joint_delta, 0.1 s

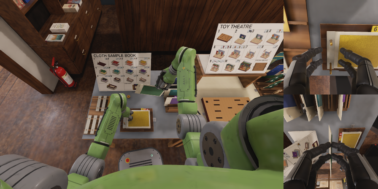R joints 12 -19 76 55 143 146 -53, 489 -198 1022, 5 34 -94, -99 17 1, 0, tips 18 -5 146, 18 7 146, -18 6 146, -18 -6 146. L joints -25 -32 61 63 143 113 -113, 386 57 852, 0 -1 -100, -18 -98 1, 44, tips 18 31 147, 18 -29 147, -18 -29 147, -18 30 146. Torso joints 810. Base. Head -10 60. Camera 99 -13 1640, 49 -9 -87, -17 -98 0

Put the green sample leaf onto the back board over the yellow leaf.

R463459509548498504538500t500510495i500482490m500480489r500517492 L488469538534468535507532t500517500i500481500m500481500r500519500 B500500500
